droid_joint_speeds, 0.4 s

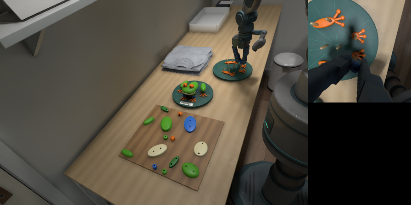R joints 55 38 118 -3 27 -123, 287 -383 92, -5 3 -100, -95 32 6, 17. Torso joints 268. Base. Camera 302 673 748, 38 -65 -66, -92 -35 -18

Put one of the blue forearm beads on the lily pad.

[0.00, 0.05, -0.01, -0.01, -0.05, 0.00, 0.87, 0.000, 0.000, 0.000, 0.000]
